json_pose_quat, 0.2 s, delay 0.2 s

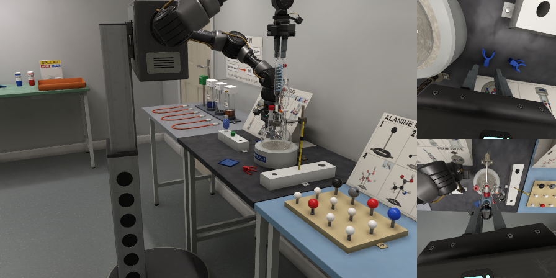R 537 -56 463, 0 0 -100, 39 -92 0, 24. L 574 101 66, 0 0 -100, -8 100 0, 35. Base. Camera -140 -1505 601, 24 92 -30, 97 -25 -1
{"right": {"position": [0.537, -0.056, 0.463], "rotation": [0.000, -0.980, -0.198, -0.001], "gripper": 0.024}, "left": {"position": [0.574, 0.101, 0.066], "rotation": [0.002, 0.041, -0.999, 0.000], "gripper": 0.035}, "base": [0.000, 0.000, 0.000]}

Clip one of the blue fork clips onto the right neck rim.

{"right": {"position": [0.535, -0.055, 0.455], "rotation": [0.000, -0.979, -0.202, -0.001], "gripper": 0.018}, "left": {"position": [0.574, 0.100, 0.050]}}
